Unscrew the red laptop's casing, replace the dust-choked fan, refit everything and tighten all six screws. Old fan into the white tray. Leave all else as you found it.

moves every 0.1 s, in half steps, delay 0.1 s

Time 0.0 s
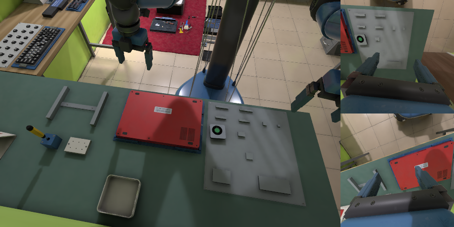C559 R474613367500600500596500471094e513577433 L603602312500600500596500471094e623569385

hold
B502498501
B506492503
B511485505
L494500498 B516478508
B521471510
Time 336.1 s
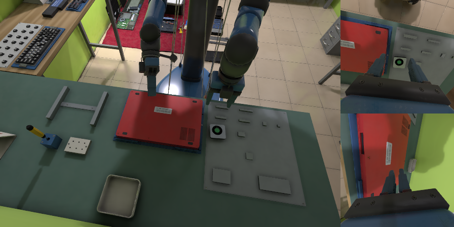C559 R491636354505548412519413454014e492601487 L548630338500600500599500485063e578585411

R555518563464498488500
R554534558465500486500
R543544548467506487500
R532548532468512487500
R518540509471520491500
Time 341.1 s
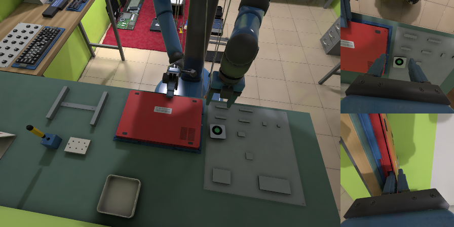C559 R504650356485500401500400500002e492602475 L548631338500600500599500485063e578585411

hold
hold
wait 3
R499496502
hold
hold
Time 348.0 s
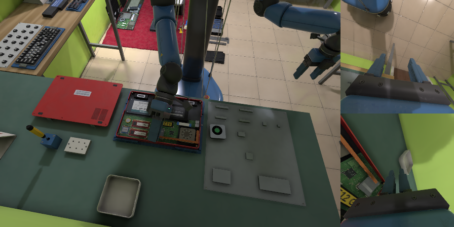C559 R497640305475553419475416452014e499588430 L651643383500600500600500500063e607600447

R604506526516500493500
R602502536516500493500
R599502548518500492500
R596502556522498494500
R591502562524496494500
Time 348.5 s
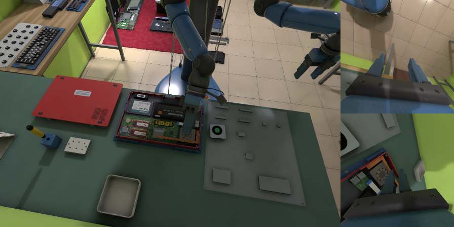C559 R522641315479566428470425441014e507588431 L651643383500600500600500500063e607600447

R587504567526494493500
R586506571530492495500
R584506575533490494500
R584506575535488494500
R582506574535484494500
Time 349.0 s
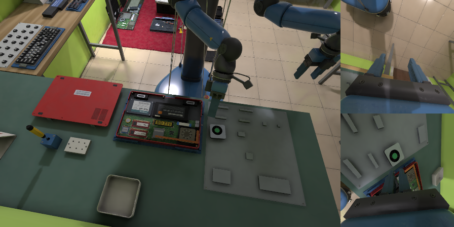C559 R546643335487584447472446421014e514589435 L651642383500600500600500500063e607600447

R579506572535484494500
R576504574535484494500
R576502574534482496500
R577502576534480496500
R578498579534480496500
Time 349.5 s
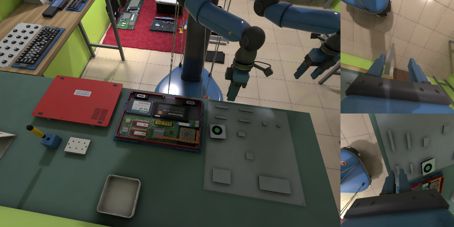C559 R568644355497597475485475404014e521586435 L651642383500600500600500500063e607600447

R573496581533480498500
R562494572529484499500
R545494555520488499500
R523498529511492500500
R507498509
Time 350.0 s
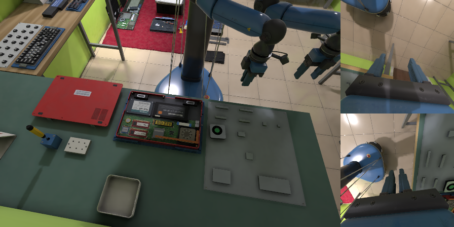C559 R584643374499600499500499400014e530581434 L651643383500600500600500500063e607600447

hold
hold
hold
hold
R501502498
R499502497
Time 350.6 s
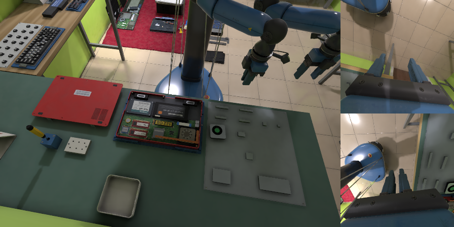C559 R585643374500600499500499400014e531581433 L651643383500600500600500500063e607600447

hold
hold
hold
B502499500
B505497499
B509494497
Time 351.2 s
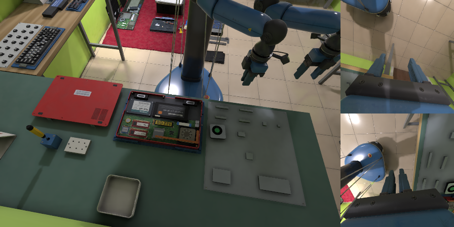C559 R584643374500600499500499400014e530581432 L651642382500600500600500500063e606600446

B514490495
B518487494
B522484493
B526481492
B530479491
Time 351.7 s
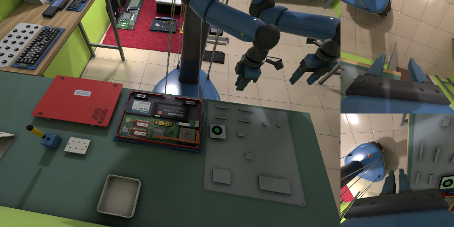C559 R573643364500600499498499400014e519581423 L640643372500600500600500498063e596600436

B532478490
B535476489
B537474488
B538473488
B538472488
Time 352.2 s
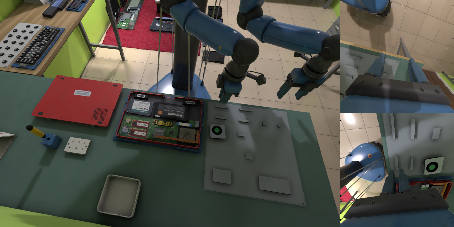C559 R552643347500600499494499400014e500581408 L619643351500600500600500494063e577600417

B538472488
B538473488
B537474488
B535475488
B533477489
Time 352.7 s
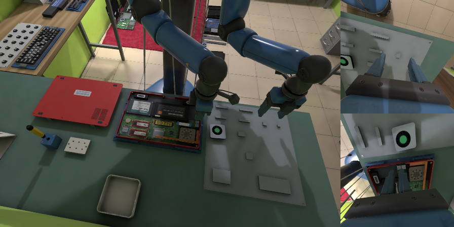C559 R530643330500600500490499401014e483581395 L597642332500600500599500490063e560600401

B530479491
B526482492
R501498503500500500500 B523484493
R503498503 B519487494
B514490495
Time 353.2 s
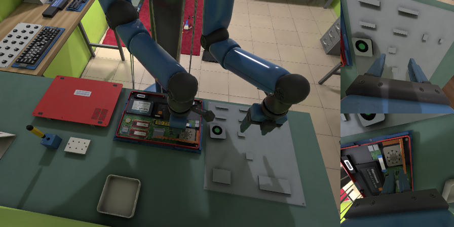C559 R509643316500600500486500401014e464581382 L576642315500600500599500486063e541600385

B510493496
B506496498
hold
hold
hold
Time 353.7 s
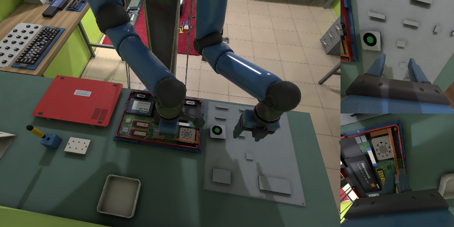C559 R505643313500600500485500401014e461581380 L571643312500600500599500485063e538600382

hold
hold
hold
hold
R500512500 L479500515500506500460
